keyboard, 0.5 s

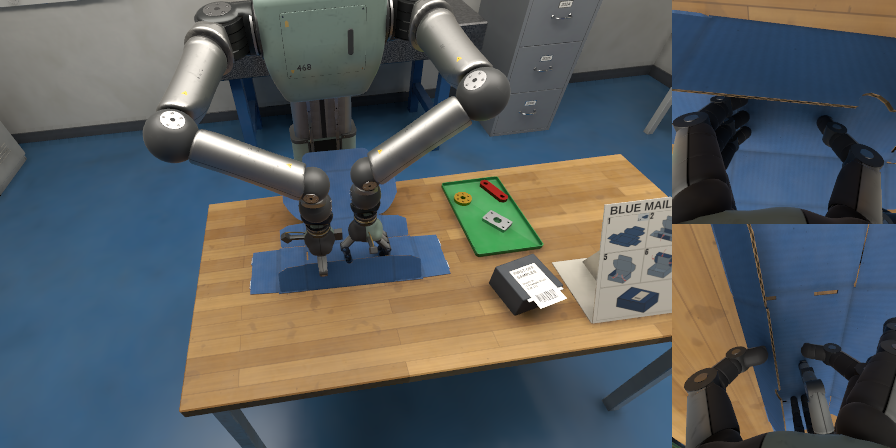R -73 815 639, 0 99 10, -10 -10 99, 34, tips 0 -26 128, 23 103 129, 0 26 131, -23 101 131. L 46 849 685, 1 100 0, -99 1 -11, 79, tips 0 49 145, 23 -48 146, 0 -48 146, -23 -47 147. Base. Camera 869, -3 72 69, 100 4 0

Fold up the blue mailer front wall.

R> r4 s6 x3 thumb 0 0 1 L> z9
